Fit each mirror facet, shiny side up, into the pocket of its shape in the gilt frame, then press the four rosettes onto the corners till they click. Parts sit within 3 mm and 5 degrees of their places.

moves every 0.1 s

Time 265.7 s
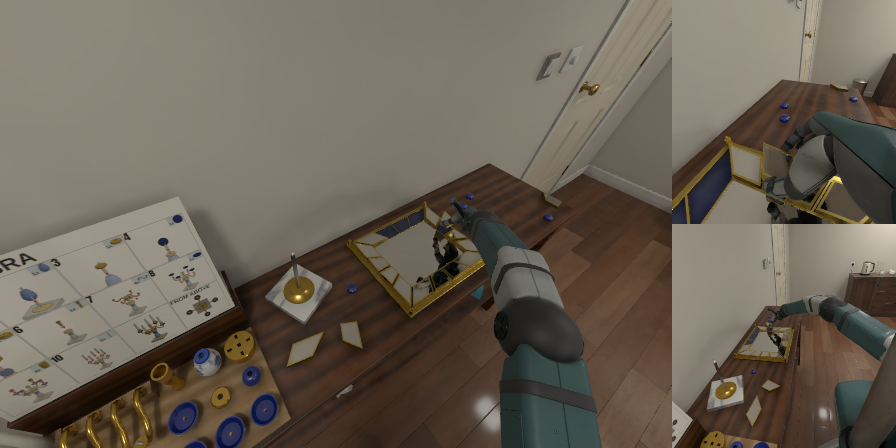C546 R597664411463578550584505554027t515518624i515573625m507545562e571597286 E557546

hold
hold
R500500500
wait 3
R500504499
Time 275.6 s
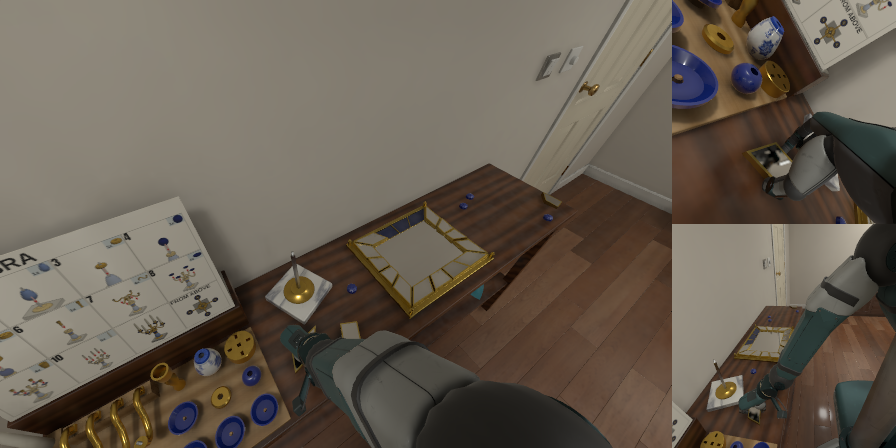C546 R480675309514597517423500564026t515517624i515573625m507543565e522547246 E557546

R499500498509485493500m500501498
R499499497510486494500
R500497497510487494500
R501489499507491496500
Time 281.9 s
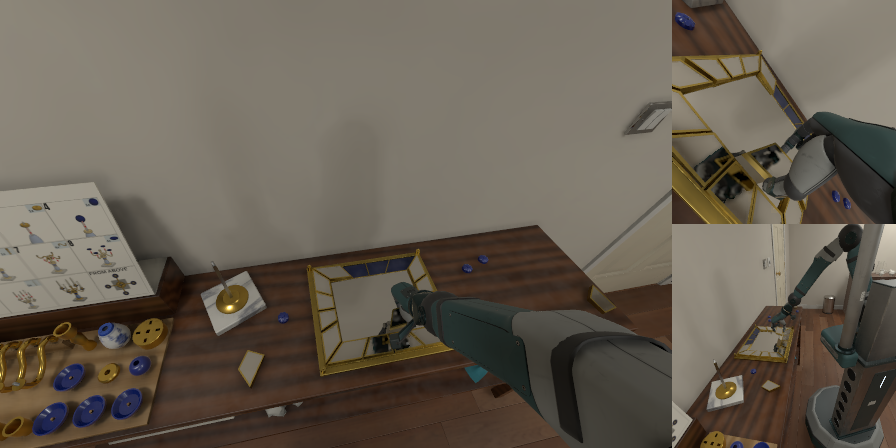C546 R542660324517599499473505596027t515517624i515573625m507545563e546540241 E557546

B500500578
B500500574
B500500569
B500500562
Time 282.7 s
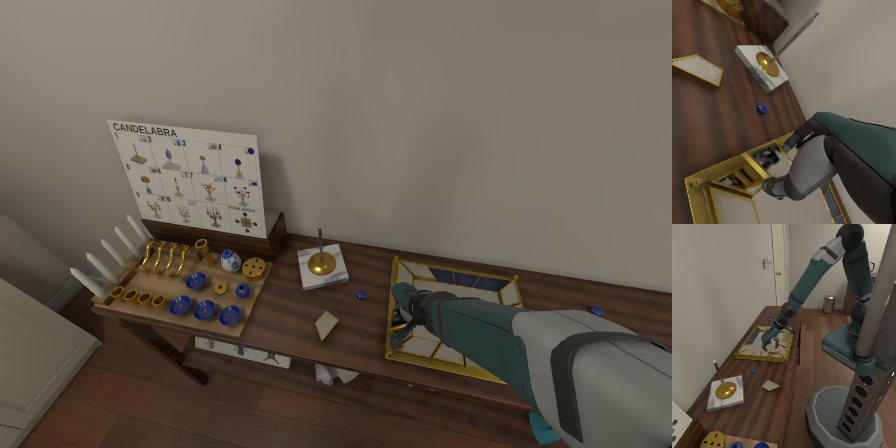C546 R542660324517599499473505596027t515517624i515573625m507545563e547540240 E557546

R501500499 B500500512
hold
R501499500
hold
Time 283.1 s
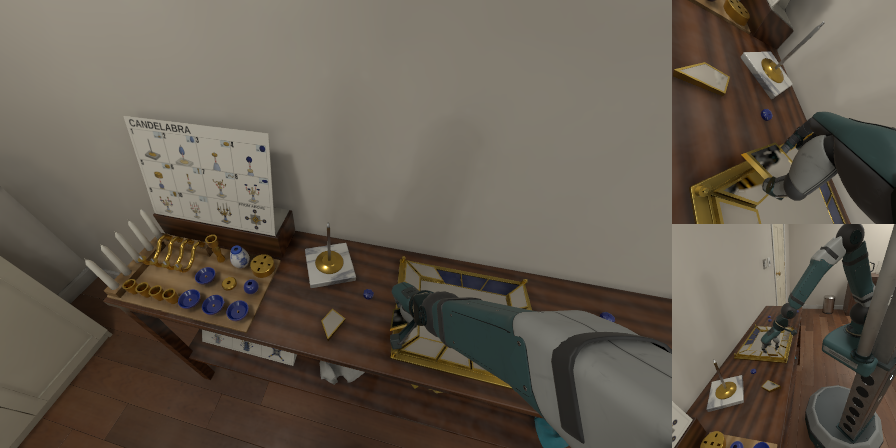C546 R543660324517598499474505596027t515517624i515573625m507545563e547540240 E557546

hold
R501500500
R507499502500502500500
R516499506500504500500
R529500511500507500500
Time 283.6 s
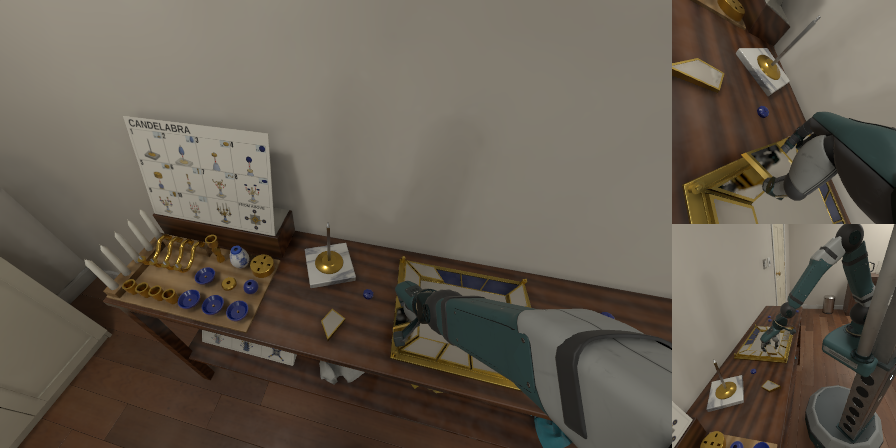C546 R545660325517599499475505597027t515517624i515573625m507545563e548540241 E557546

R541501516500509500500
R549501518500511500500
R552501519500511500500
R554500519501511500500
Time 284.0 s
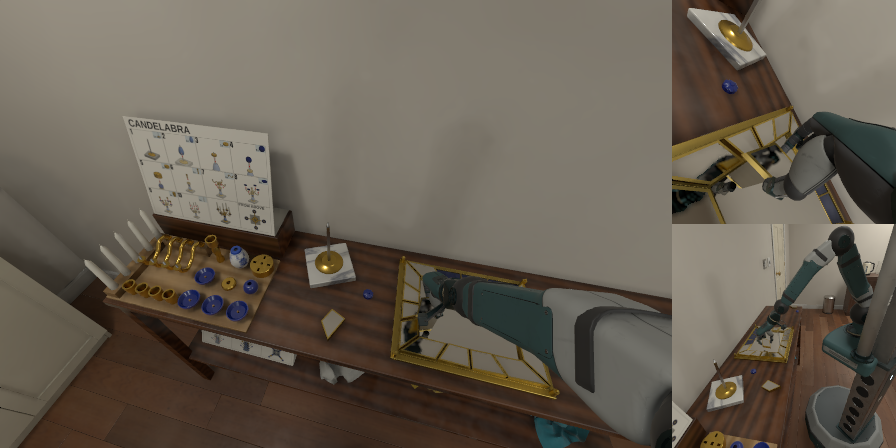C546 R565661333516599496491506599027t515517624i515573625m507545563e554543246 E557546

R554500519501510499500
R554501519500510499500
R555501519500510500500
R555501519500509500500
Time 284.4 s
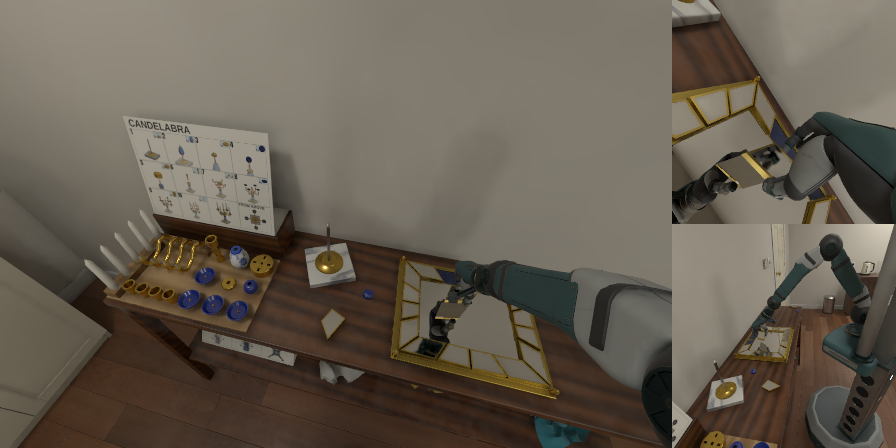C546 R584661340515599493505506600027t515517624i515573625m507545563e562548253 E557546

R554501518501508499500
R555501518501508499500
R553501518501508500500
R546503515501506500500
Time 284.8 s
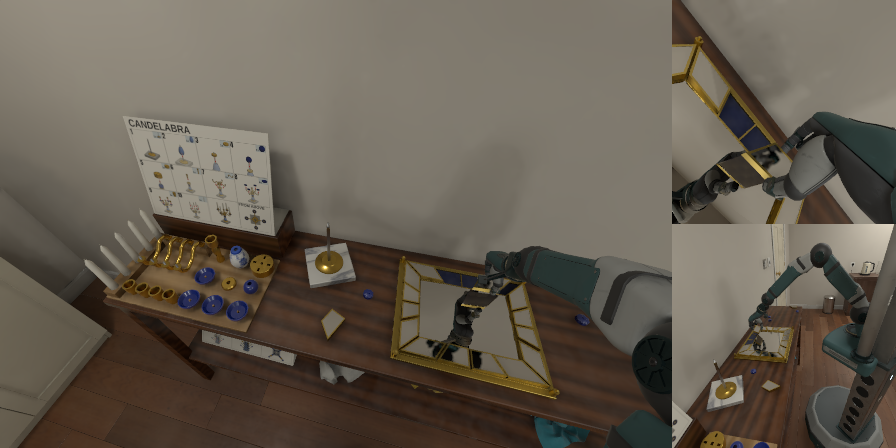C546 R609662349514599491519506598027t515517624i515573625m507545563e571556260 E557546

R536505512501505499500
R522505507
R510505503
R504502500
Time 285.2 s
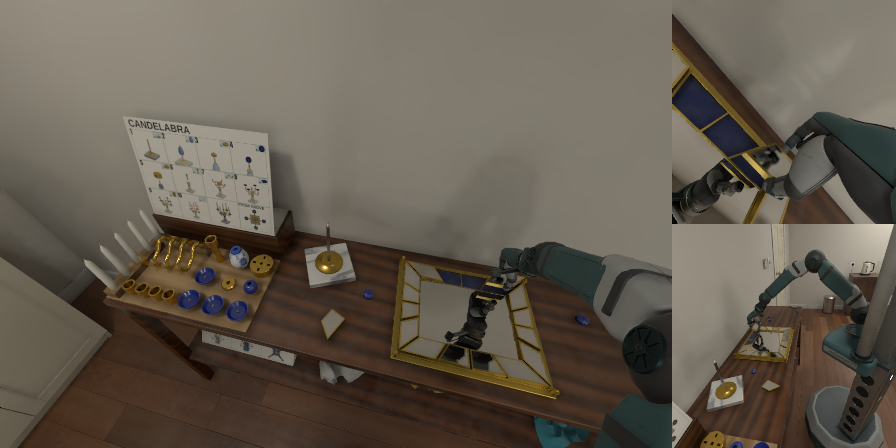C546 R619664353514599491523505597027t515517624i515573625m507545563e576561263 E557546

R502500499500500500500
hold
hold
hold
R499500500
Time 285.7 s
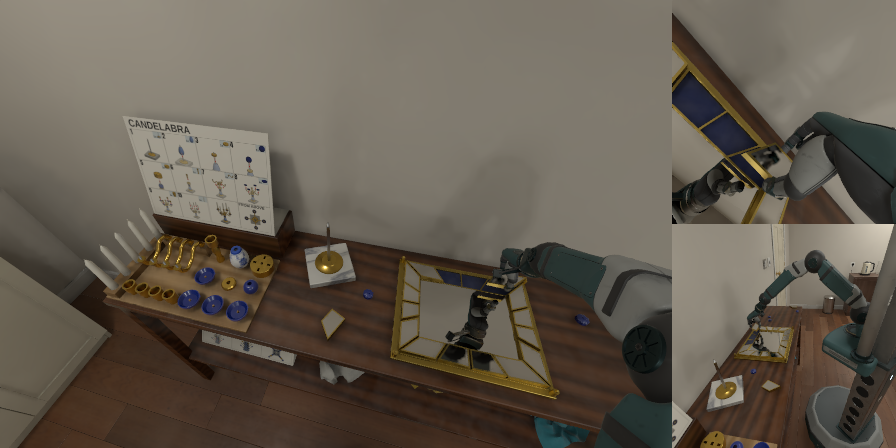C546 R620665353514599491524505597027t515517624i515573625m507545563e577561263 E557546

hold
hold
hold
R499504500
R498508500500499500500
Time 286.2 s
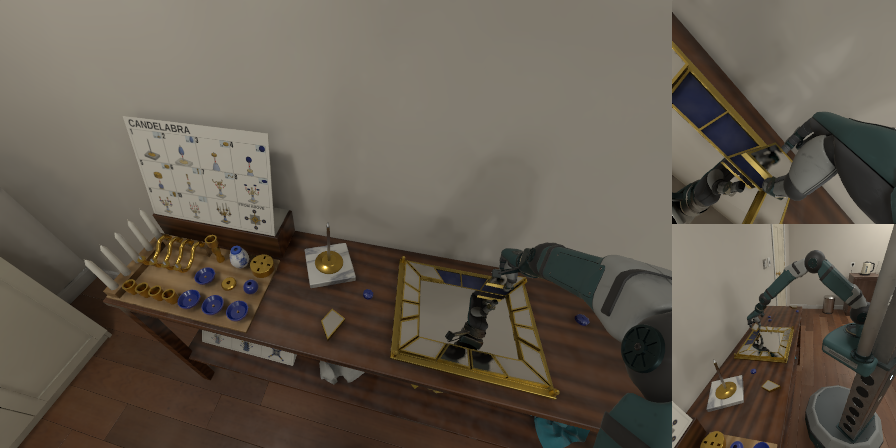C546 R619665353514599491523505597027t515517624i515573625m507545563e577561264 E557546

R499511500
R499511500
R499508500500500500500
R498505499
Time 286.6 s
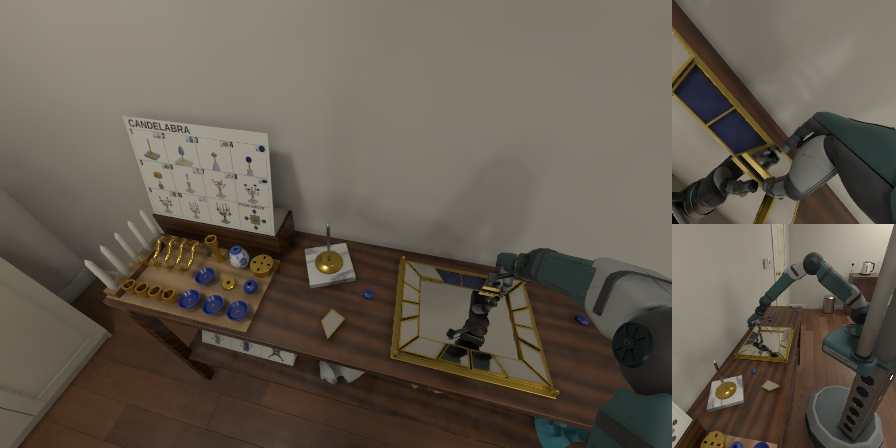C546 R619670353514599491523505597027t515517624i515573625m507545563e577563265 E557546

R498503499
R498503500
R500502500
R503501500
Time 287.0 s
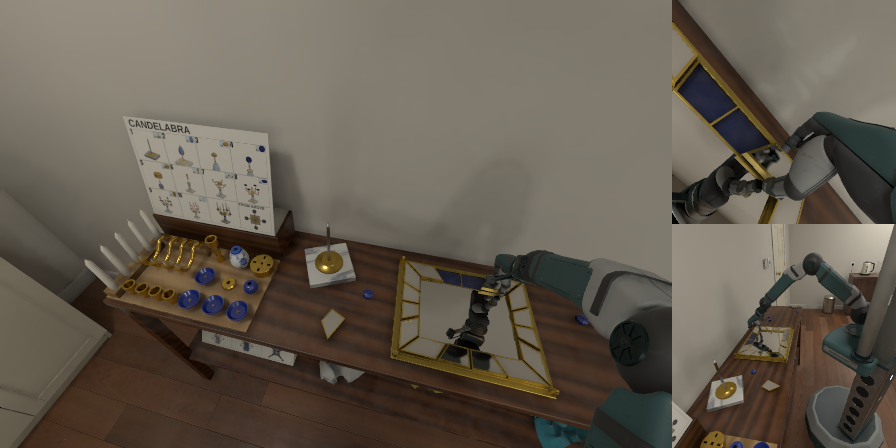C546 R618671353514599491523505597027t515517625i515573625m507545563e577564266 E557546

R504501501
R504501501
R503500501
R503499500
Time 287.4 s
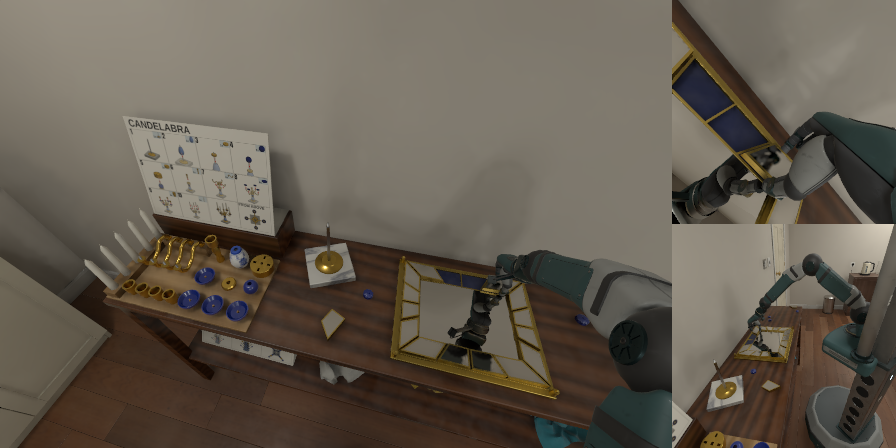C546 R620671353515599491523506597027t515517625i515572625m507545563e578565266 E557546

R501500500
Rt499509499i501492499
R500500500t499503500i500497500
Rt500499500i500501500
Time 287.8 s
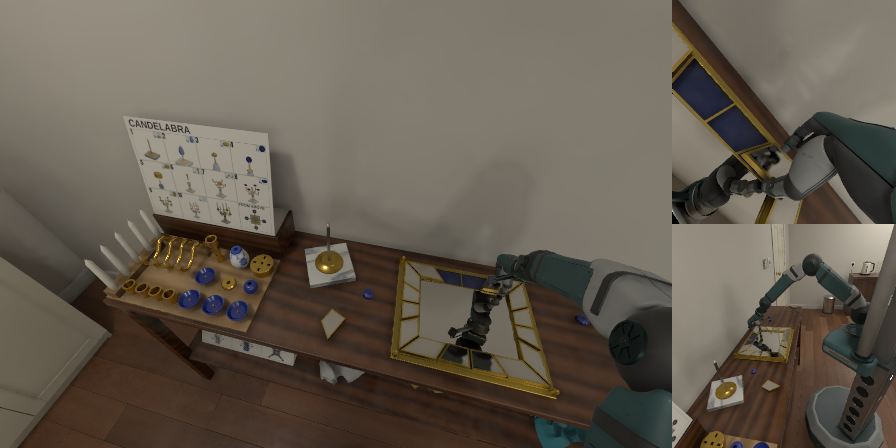C546 R620672353515599491523505597028t515516625i515573625m507545563e578565266 E557546

Rt500497500i500503500
Rt500495500i500505500
Rt500494500i500509500m500499505
Rt500497500i500507500m500498507
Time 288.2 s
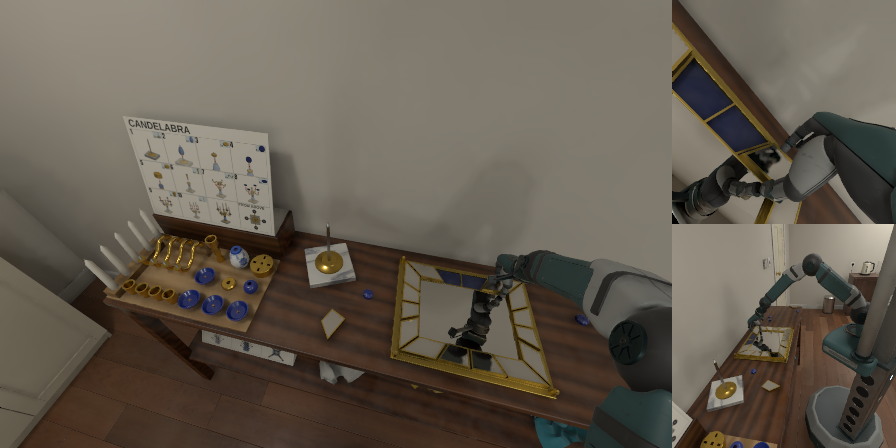C546 R620671353515599491523505597034t515512625i515576625m507545563e578565266 E557546

R499500500t500500499i500504500m500498507
Rm500500506
Rt500502500m500500505
hold
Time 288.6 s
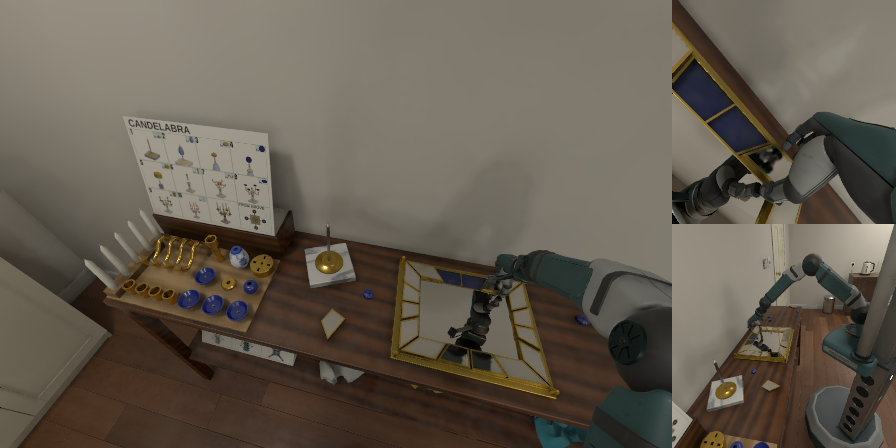C546 R620672353515599491523505597036t515511624i515582625m507544572e578565266 E557546

hold
R500494500
R499488500t500497500i500502500
R496483499500502502500
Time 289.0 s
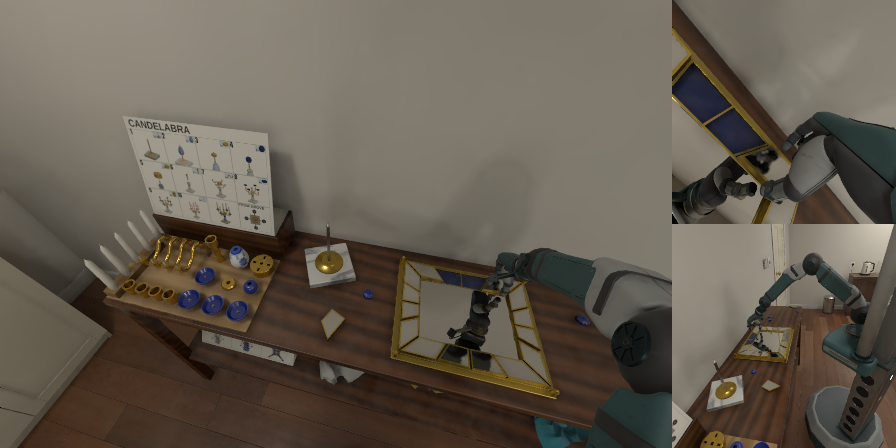C546 R619669353515599491523505597036t515512625i515582625m507543574e577563265 E557546

R492481498499504504500i500502500
R486484496497507508500t500499500
R480491495496510510500
R476496495496512512500
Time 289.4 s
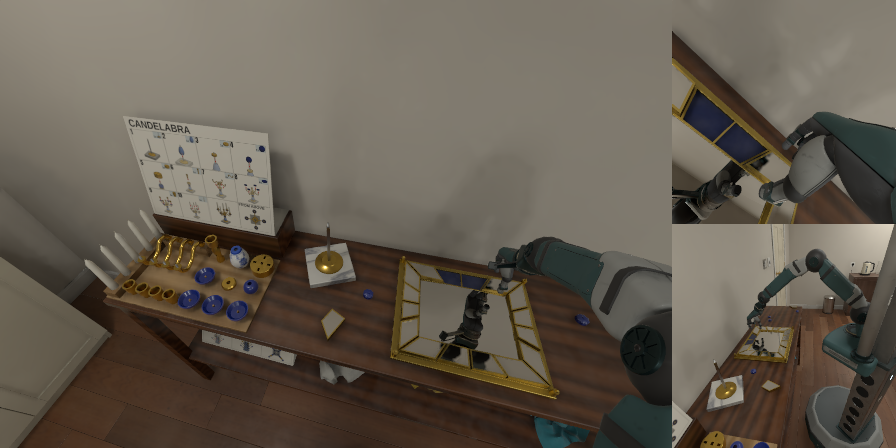C546 R615663352505599488530510595039t515509625i515584625m507543574e575560263 E557546

R473498494495514512500
R472498494494515512500
R472499494494514511500
R471499494493514511500
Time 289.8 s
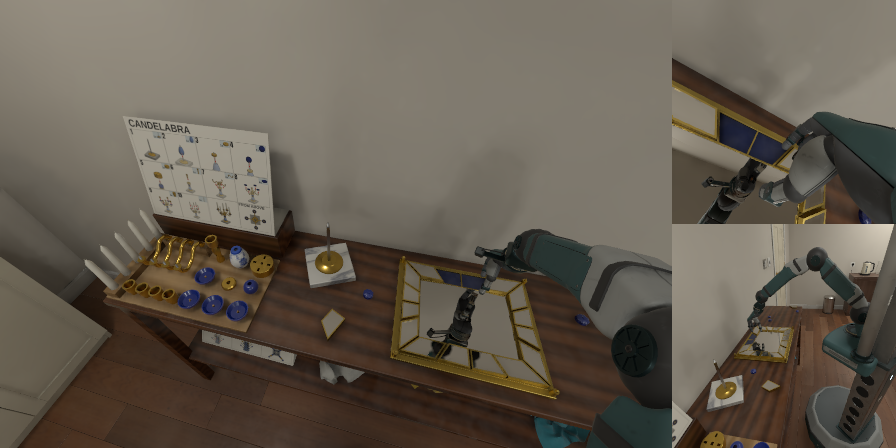C546 R602662349485597482546523586039t515509625i515584625m507543574e571558263 E557546

R471499494493515510500
R471499494493516509500
R470499493492516509500
R469499493491515508500
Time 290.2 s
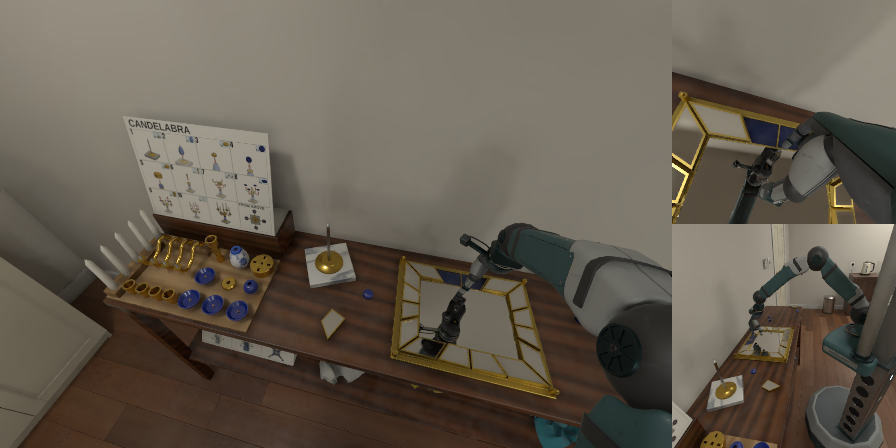C546 R587661346464590477561541568039t515509625i515584625m507543574e567557263 E557546

R469499493491515507500
R469499493490515506500
R468499493490516505500
R468500493490516504500
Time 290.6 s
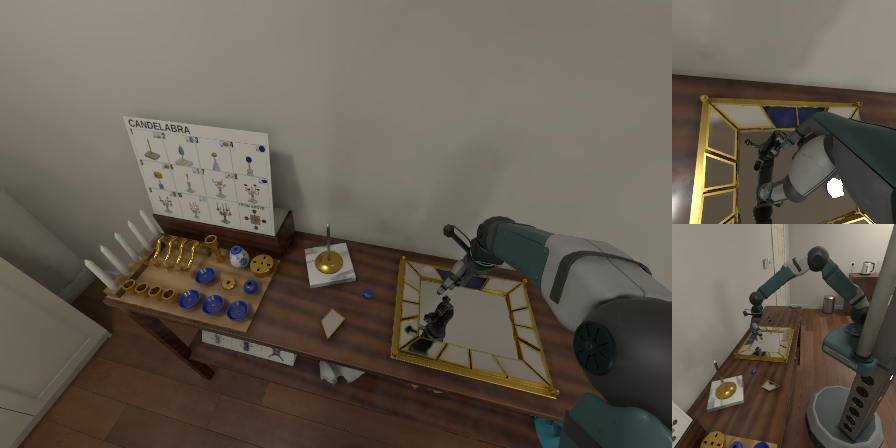C546 R573661343450583476570555546039t515509625i515584625m507543574e563557265 E557546

R467499492489515503500
R467499492489515502500
R466501492489516501500
R466502492488516500500
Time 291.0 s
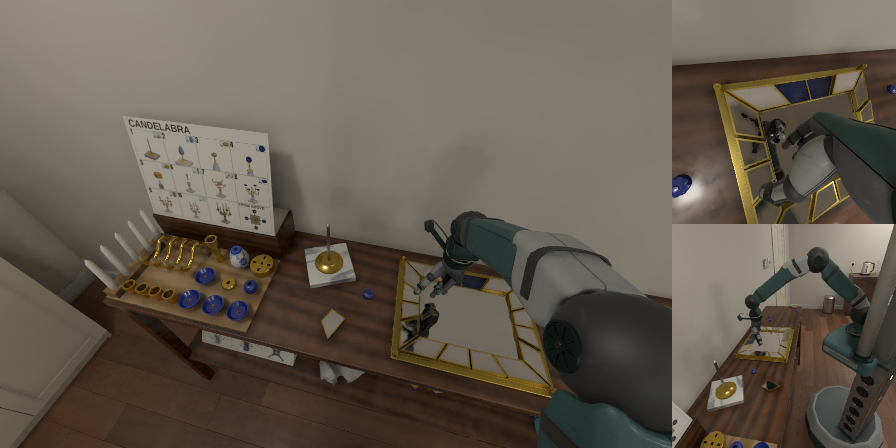C546 R560660340442578476575562522039t515509625i515584625m507543574e557558266 E557546

R466503492488515498500
R465503492488514497500
R465503492488514496500
R465504492488514494500
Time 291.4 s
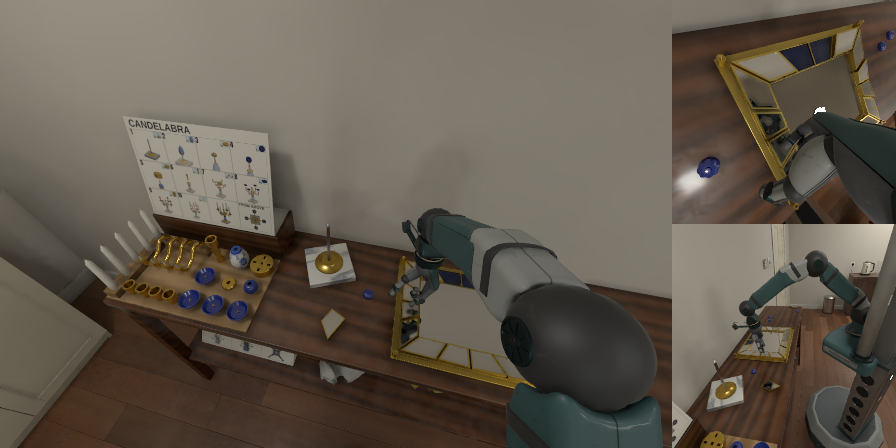C546 R543662336439576476579560490039t515509625i515584625m507543574e550561270 E557546

R465503492489513493500
R465503492489512492500
R465503492489512490500
R465503492489512489500
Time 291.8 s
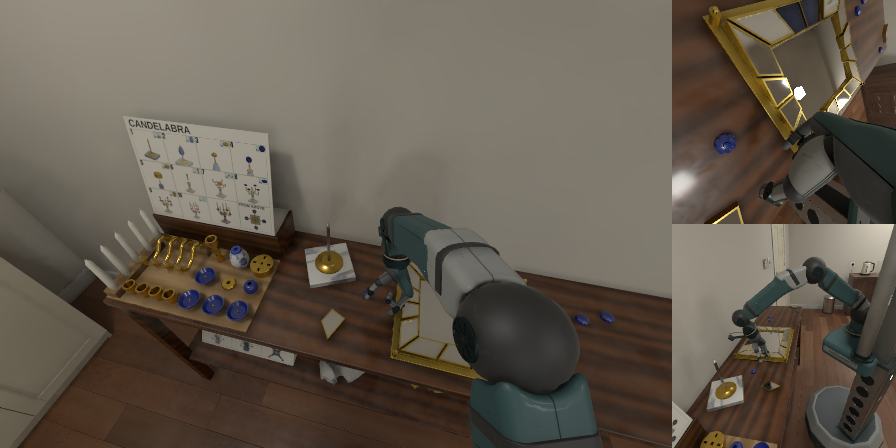C546 R527663332444579474582546465039t515509625i515584625m507543574e541566274 E557546

R465503492490511488500
R465503493491510487500
R465503493492509486500
R465502493492509485500
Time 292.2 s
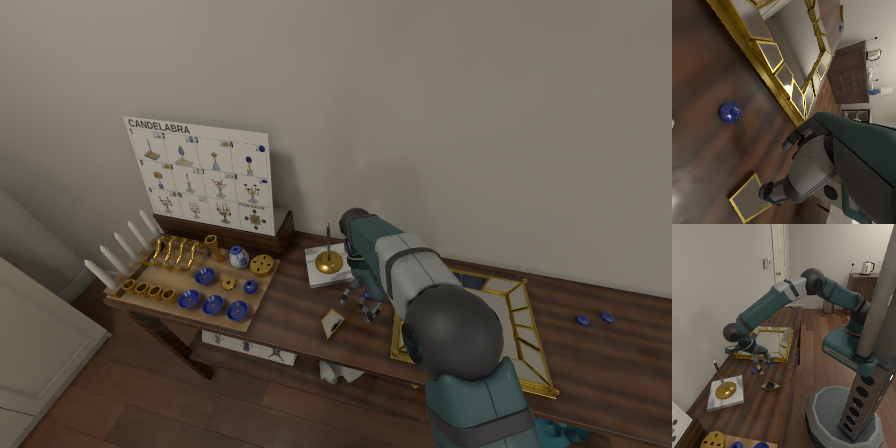C546 R511665329457585471582524447039t515509625i515584625m507543574e530575277 E557546

R467503493493508485500
R472505494495506487500
R479507496497505489500
R488507498498503493500
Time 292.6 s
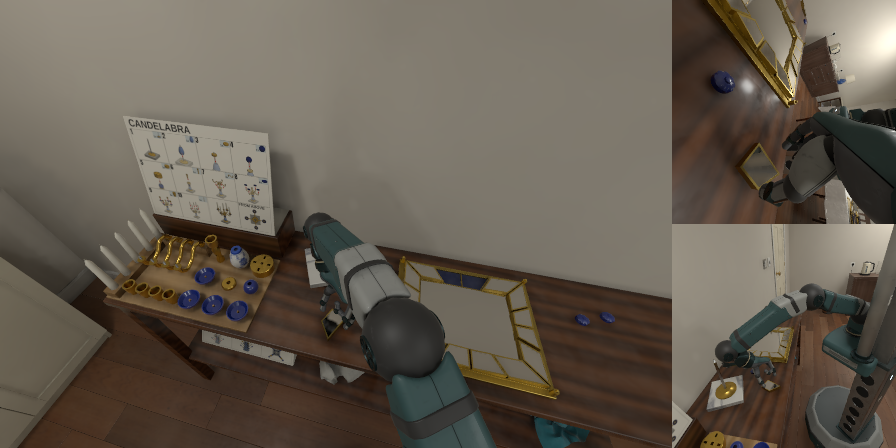C546 R500666326470590468579504439039t515509625i515584625m507543574e520586280 E557546

R496506499
R500503500
R500501500500500500500
R500500500
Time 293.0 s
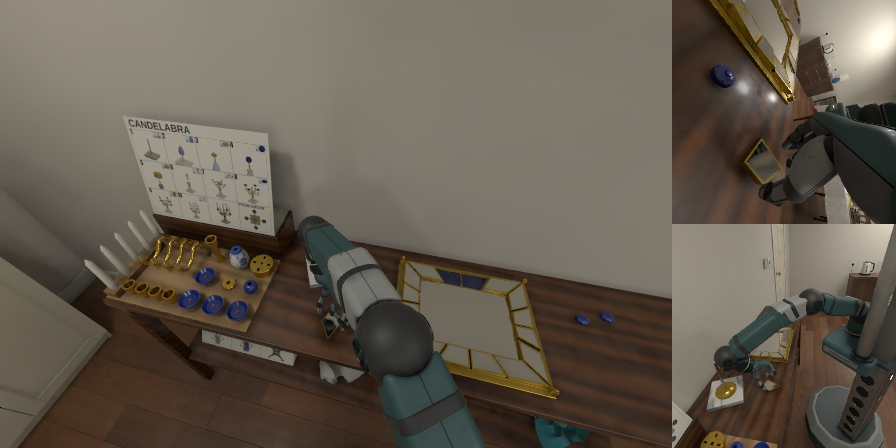C546 R497669326474591467578500437039t515509625i515584625m507543574e518589281 E557546

hold
hold
R501503501
R501507502
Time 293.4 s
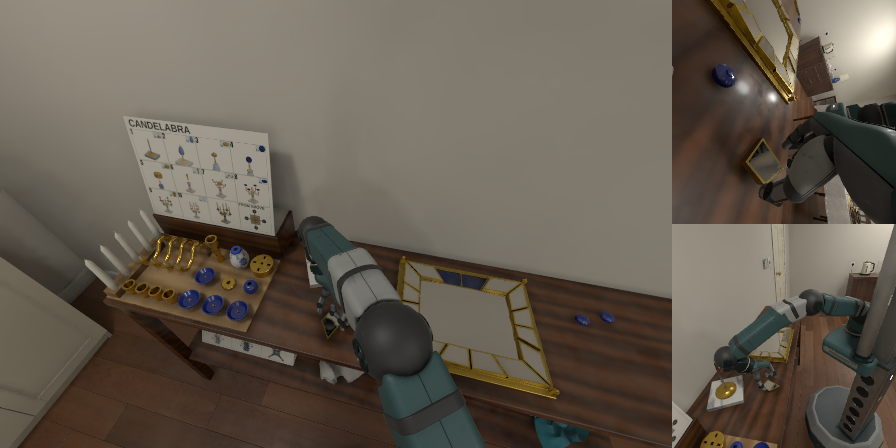C546 R497669326474591467578500437039t515509625i515584625m507543574e518589281 E557546

R501511502
R501512502t500504500i500495500
R500510501
R500507500t500504500
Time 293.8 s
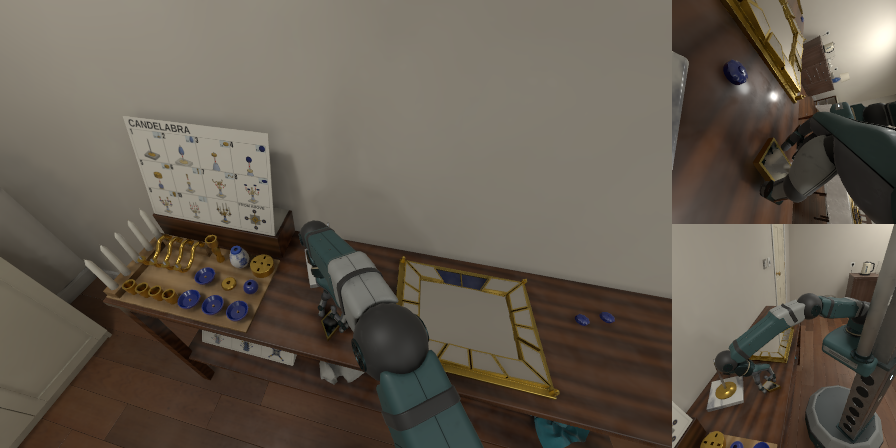C546 R498674327474591467578500437034t515512625i515580626m507543574e518593282 E557546

R500503500t500504500i500495500
R500501500i500495500
Rt500503500i500495500
Rt500504500i500494500
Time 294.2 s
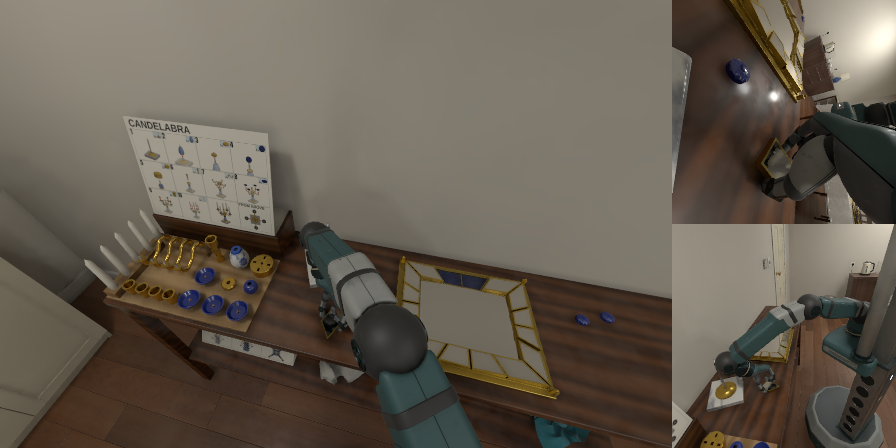C546 R497675327474591467578500437029t515515625i515575626m507543574e518593282 E557546

Rt500504500i500494500
Rt500501500i500498500
Rt501505499i501495499m500500499
Rt500509498i501491498m500500497
Rt500511498i501489498
Rt500512499i501489498m500500497
Rt501512499i501489498m500500497
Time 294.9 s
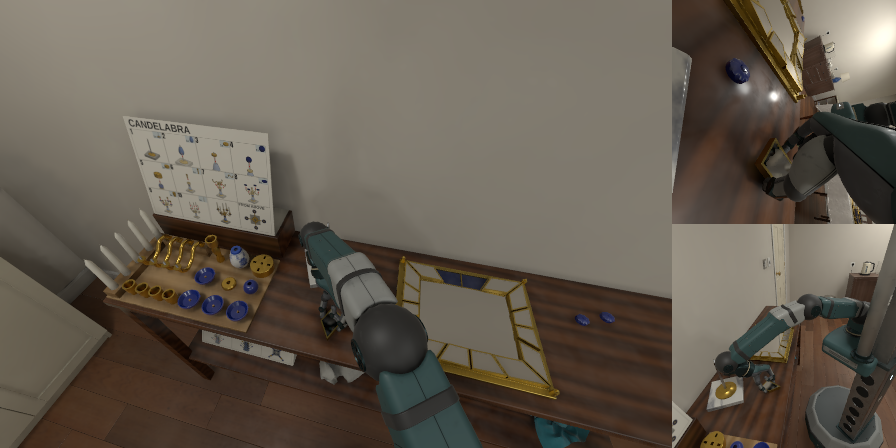C546 R497675327474591467578500437026t515517624i515573625m507543571e518593282 E557546

Rm500500497
Rm500500497
R500499499502502499500
R500499499504504497500m500500497
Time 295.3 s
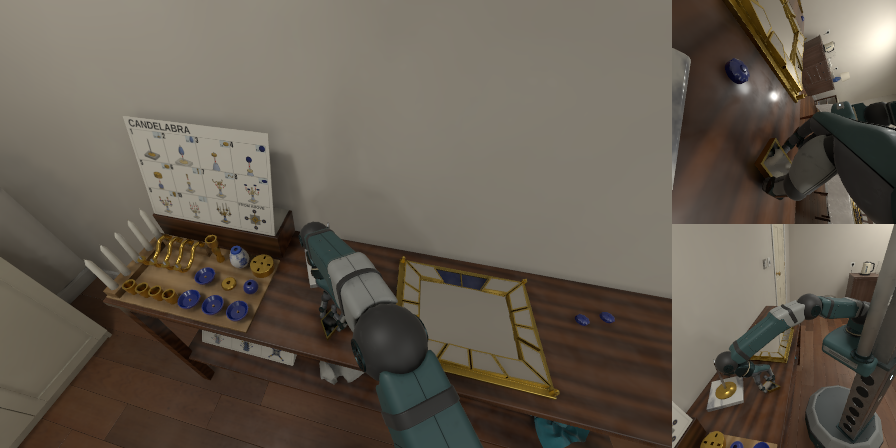C546 R498675327474591468577500436026t515517625i515573625m507543568e518592282 E557546

R500499498506507494500
R499500498508510492500m500500497
R499499498509512491500
R499498498508513491500
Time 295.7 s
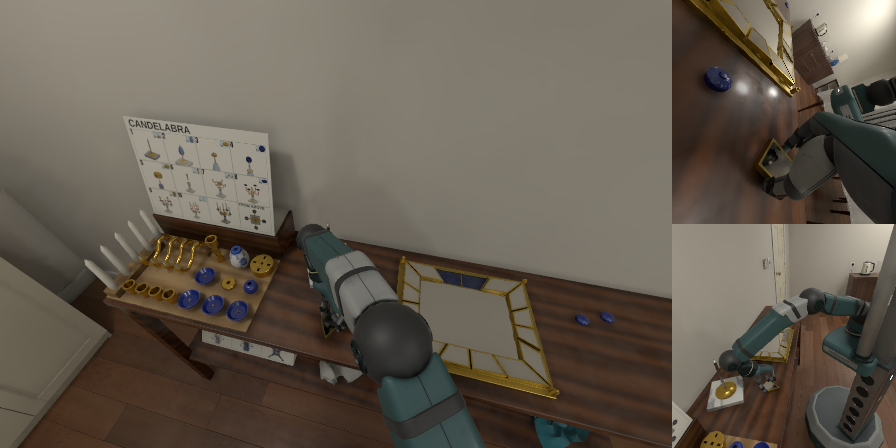C546 R497675327480596482567500426026t515517625i515573625m507544564e517587280 E557546

R499494498507512491500m500501498
R499489498506509493500
R502483500504505498500
R506480503502500502500
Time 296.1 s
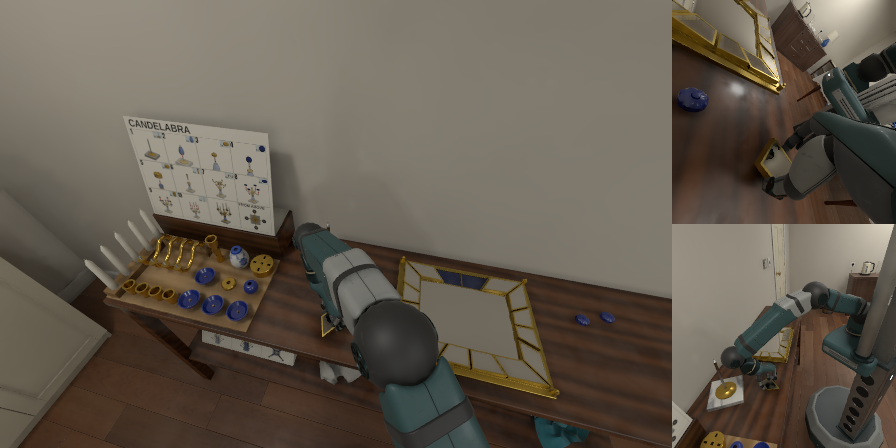C546 R497672326488599492557501418027t515517625i515573625m507544563e518582277 E557546

R513484508502495507500
R519489511503492511500
R524494512504490513500
R524496513505488514500
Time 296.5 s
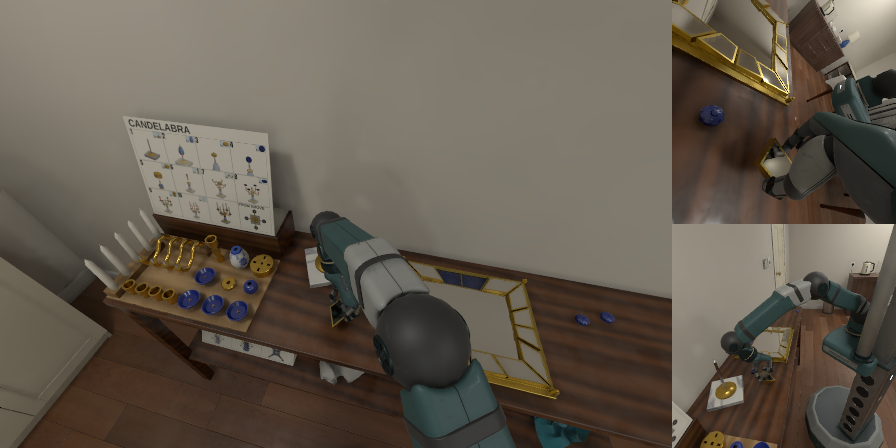C546 R503666330476597494563511423027t515517625i515573625m507545562e524575276 E557546

R524497514505487513500
R524497514506487512500
R523497514507487511500
R523497514507487511500
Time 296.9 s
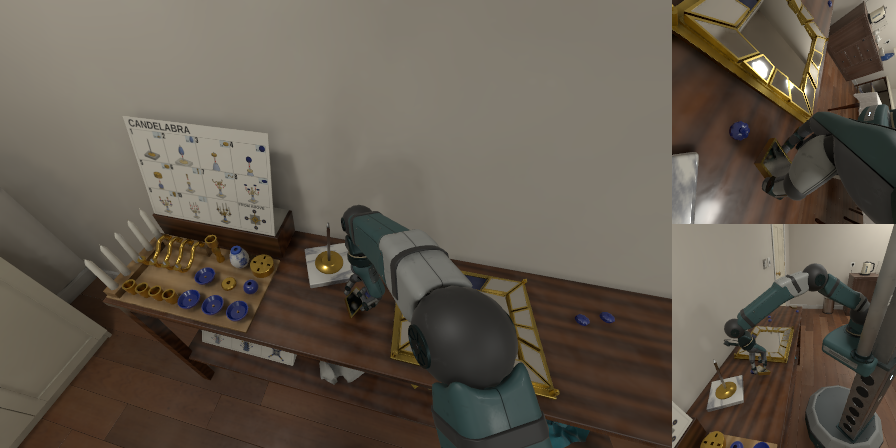C546 R514664336458591496572530437027t515517625i515573625m507545562e533570275 E557546

R524497514507486510500
R524497514508486509500
R524497513509485508500
R524497511509485507500
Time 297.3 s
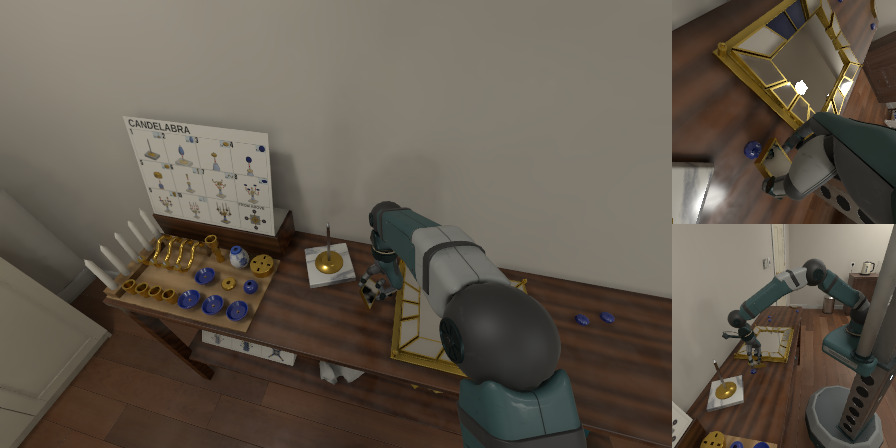C546 R525663343445584495578549461026t515517625i515573625m507545562e540566274 E557546

R526497511509485506500
R527498510509485505500
R526497510509484504500
R525497510509484503500
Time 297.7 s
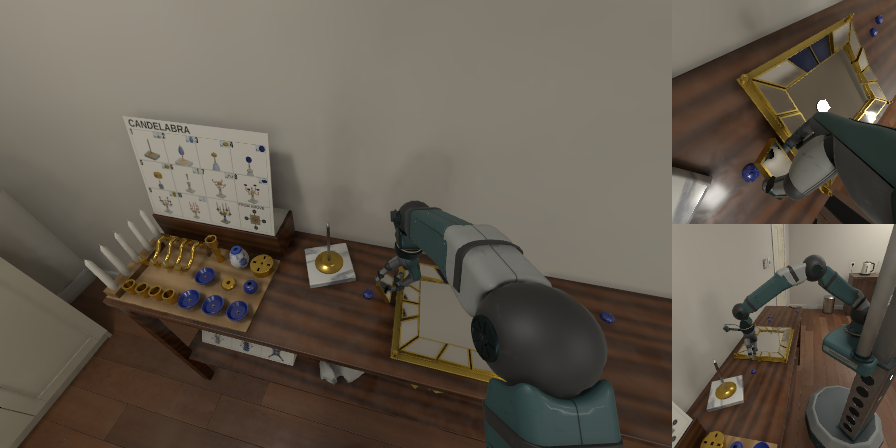C546 R537662348440580492580559487026t515517625i515573625m507545562e547564272 E557546

R526497510509484502500
R526497510510484501500
R526497509510484500500
R526497508509484499500
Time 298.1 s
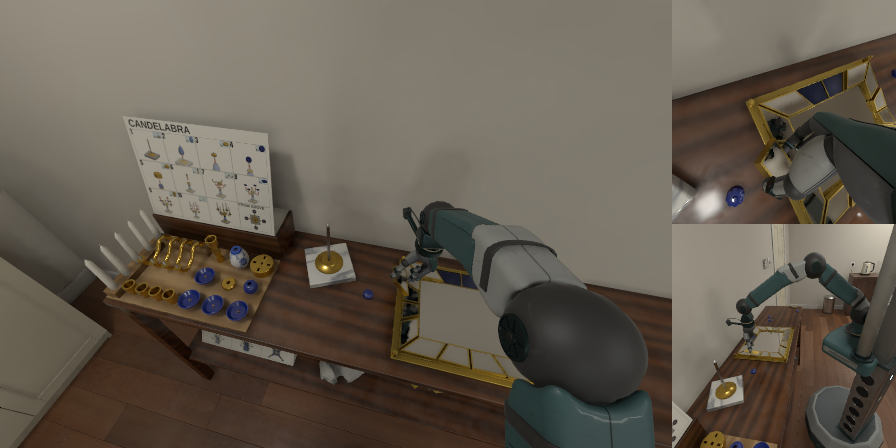C546 R548661352441580488578560515026t515517625i515573625m507545562e552562271 E557546

R527498507509484498500t500511498m500501500
R527499506509483498500
R527499505509483497500
R527499505508484496500
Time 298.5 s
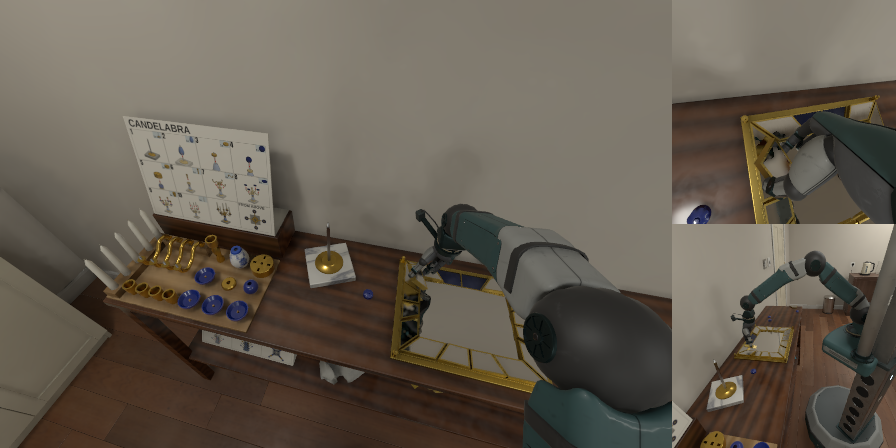C546 R560660355447584485573554542027t515517624i515573625m507545562e557561269 E557546

R526498504508484495500
R526498504508484494500
R526499504508484494500
R526499504507485493500
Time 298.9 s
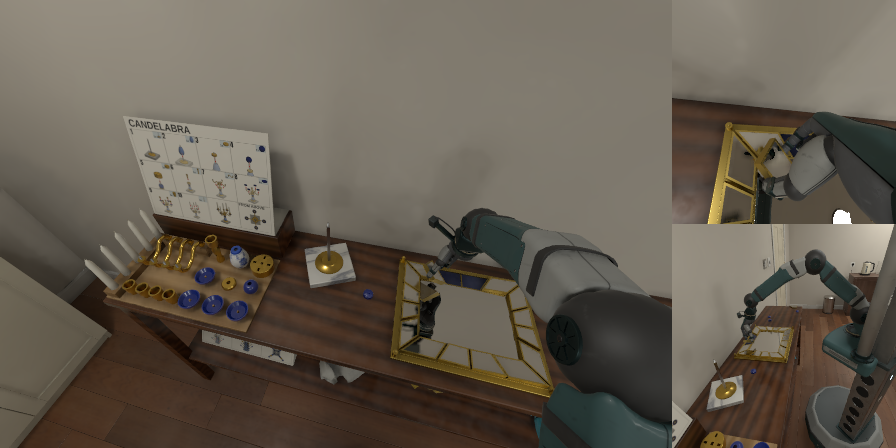C546 R571660357458589483564542564027t515517624i515573625m507545562e561560268 E557546

R526499503507485492500
R526500502507485491500
R526501500507485491500
R526502499506485490500
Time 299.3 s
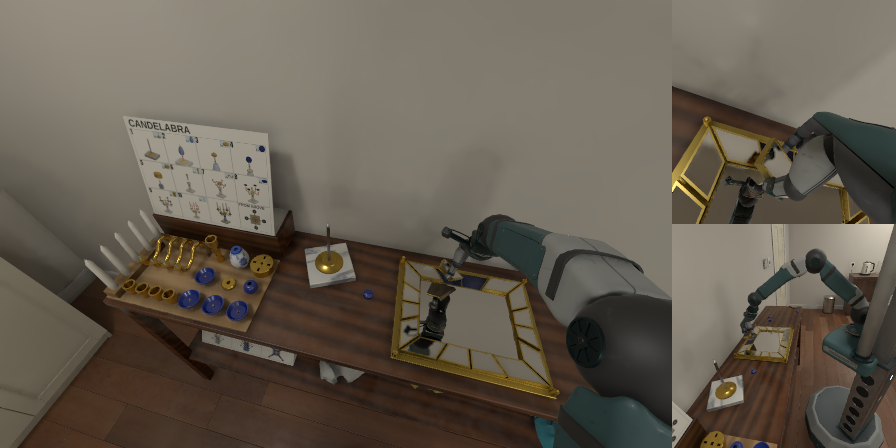C546 R583660358474595485551527581027t515517624i515573625m507545562e565559266 E557546

R526501498506485490500
R525502498505486489500
R525502498505486489500
R525502498505487488500
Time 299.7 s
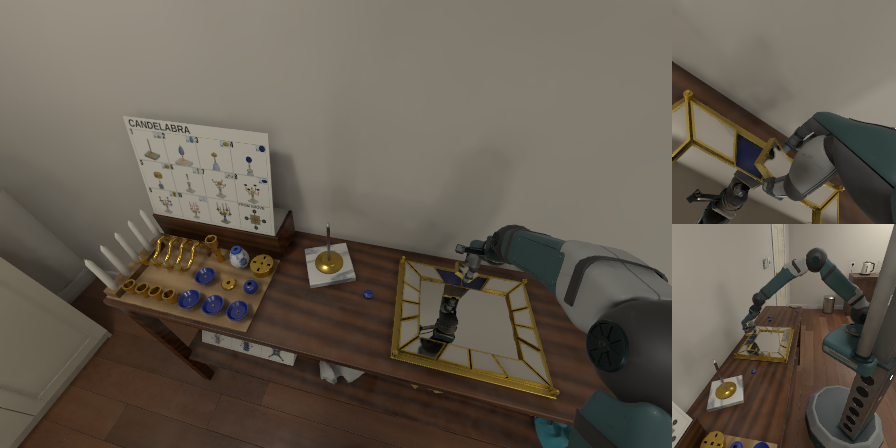C546 R595661357493599488536514592027t515517624i515573625m507545562e568559264 E557546

R521504499504489490500
R516506499503492492500
R510507499501495495500
R505505499501498497500
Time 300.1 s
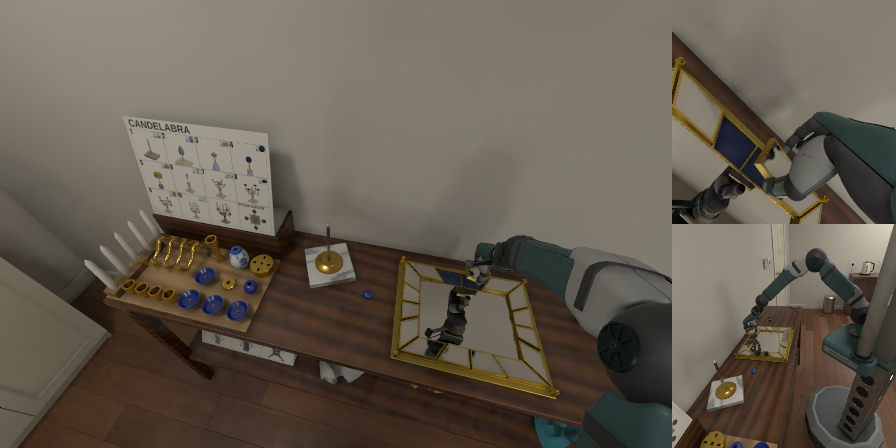C546 R602664357505600492525506597027t515517624i515573625m507545562e570559264 E557546

hold
R500501499500500500500
hold
R500500500
hold
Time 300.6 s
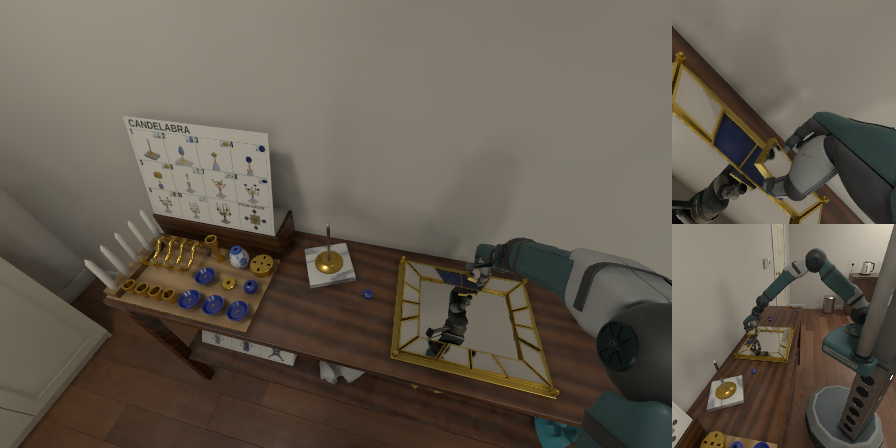C546 R602665357507600493524505597027t515517624i515573625m507545562e570559264 E557546

hold
hold
R495498501500499500500
R489496503500498500500
R478493506500496500500
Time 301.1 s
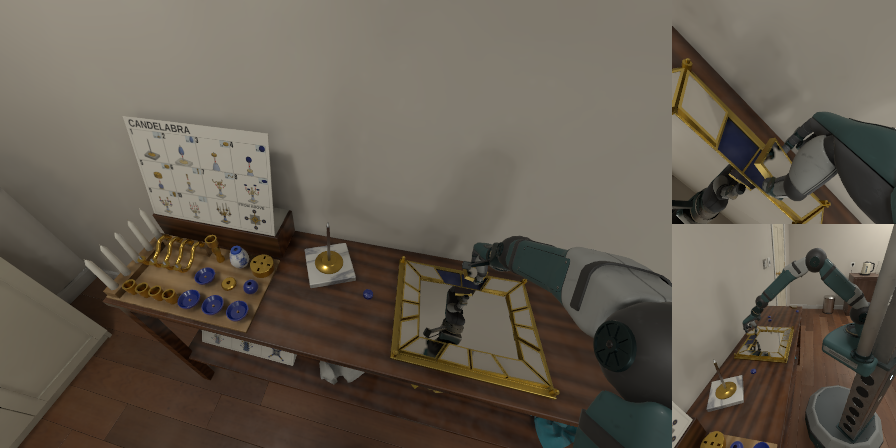C546 R599664358507600493522505597027t515517624i515573625m507545562e569559264 E557546

R469490508500494500500
R464489509500493500500
R463490510500493500500
R468494509500494500500
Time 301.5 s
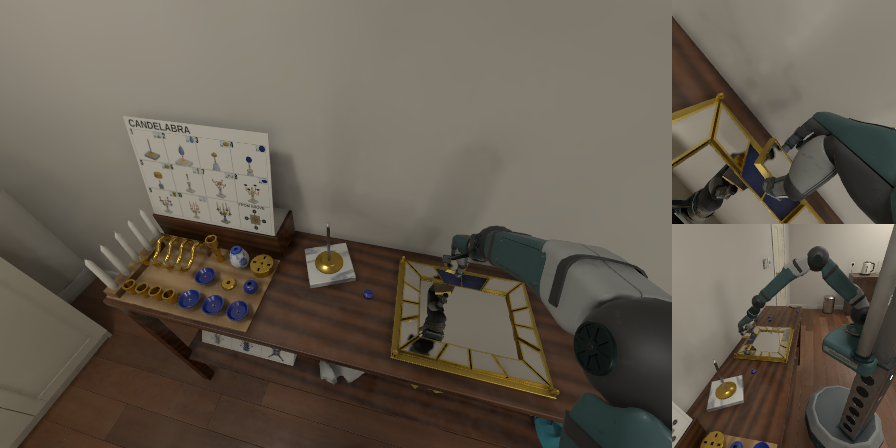C546 R586660361508599494513505599027t515517624i515573625m507545562e563557264 E557546

R476498506500496500500
R486501503
R494502502
R498502501500500500500
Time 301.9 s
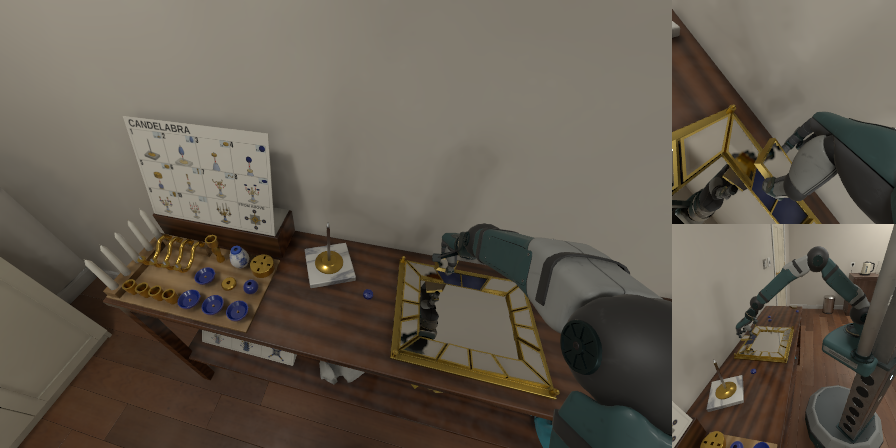C546 R580660363508600494509505599027t515517624i515573625m507545562e561558265 E557546

R498501500
hold
R500499500500500500500
hold
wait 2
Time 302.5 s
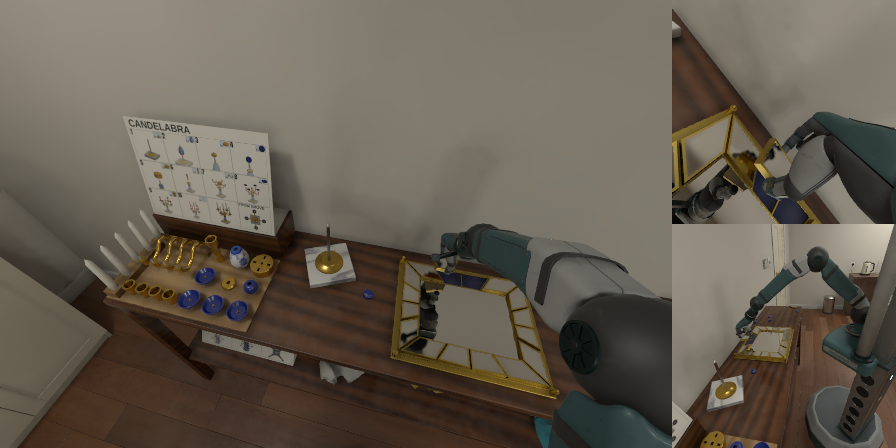C546 R579660363508600494509505599027t515517624i515573625m507545562e561558265 E557546

B500500498
B500500491
B500500479
R502500499 B500500467
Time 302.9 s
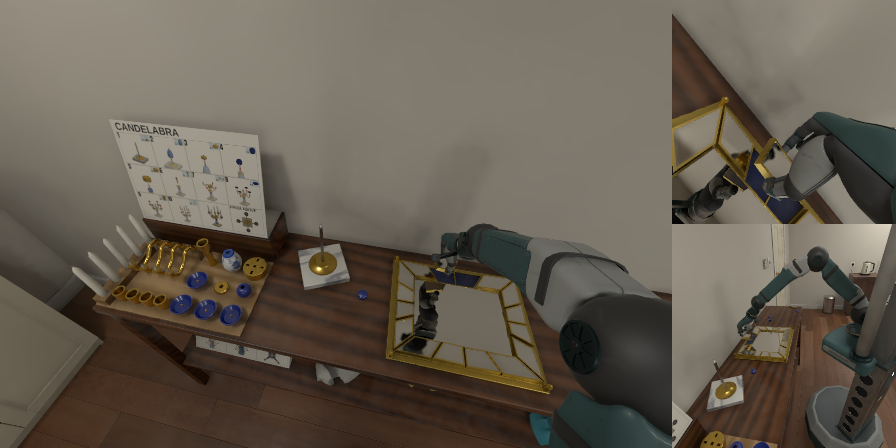C546 R579660363508600494509505599027t515517624i515573625m507545562e560558265 E557546

B500500457
B500500448
R500499500 B500500440
B500500433
